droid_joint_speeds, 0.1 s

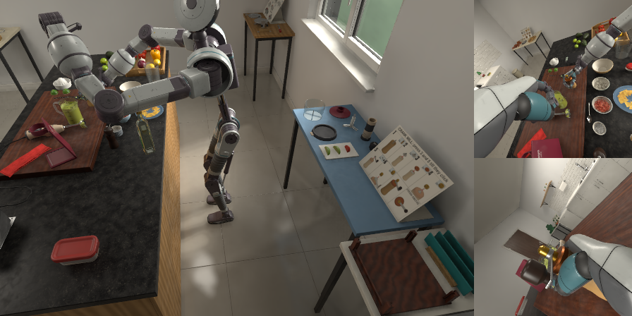R joints 94 42 -125 64 41 58 141, 795 -187 1066, -26 97 4, 96 26 -8, 0, tips 21 54 149, 29 71 150, 6 57 150. L joints 98 32 -55 91 85 -95 7, 699 70 1378, -10 11 -99, -63 76 15, 0, tips 44 -96 117, 40 -136 150, 7 -50 80. Torso joints 554. Base. Camera 26 1503 2036, -8 -72 -69, -99 11 0

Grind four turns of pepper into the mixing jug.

[-0.14, -0.04, 0.08, -0.14, 0.04, 0.17, -0.09, 1.00, 0.000, 0.000, 0.000, 0.000, 0.000, 0.000, 0.000, 0.000, 0.000, 0.00, 0.00, 0.00, 0.00, 0.00, 0.00, 0.00, 1.00, 0.000, 0.000, 0.000, 0.000, 0.000, 0.000, 0.000, 0.000, 0.000, 0.000, 0.000, 0.000, 0.00]
